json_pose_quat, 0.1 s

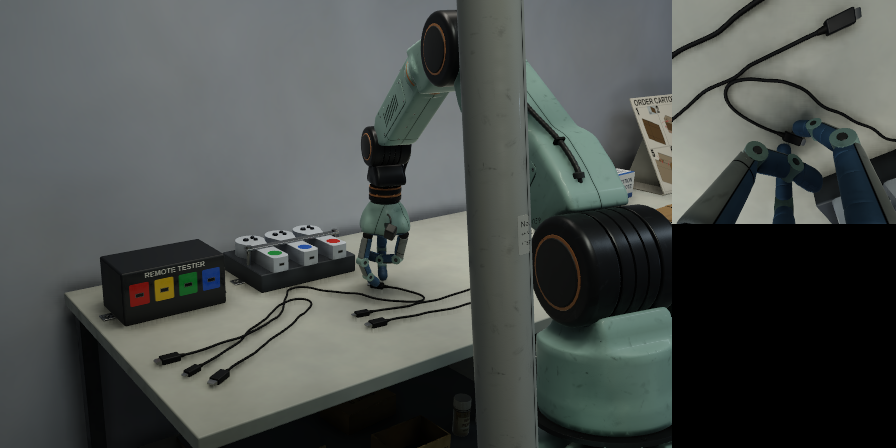R 545 -174 30, -2 -1 -100, 89 46 -2, 30, tips 0 28 102, 18 10 146, -18 10 146. Base. Camera -467 661 525, 78 -56 -29, -58 -82 1
{"arm": {"position": [0.545, -0.174, 0.030], "rotation": [0.007, -0.519, -0.855, 0.009], "gripper": 0.030, "thumb": [0.000, 0.028, 0.102], "index": [0.018, 0.010, 0.146], "middle": [-0.018, 0.010, 0.146]}, "base": [0.000, 0.000, 0.000]}

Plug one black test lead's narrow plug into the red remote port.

{"arm": {"position": [0.544, -0.178, 0.033], "rotation": [0.025, -0.485, -0.874, 0.035], "thumb": [0.000, 0.028, 0.103]}}
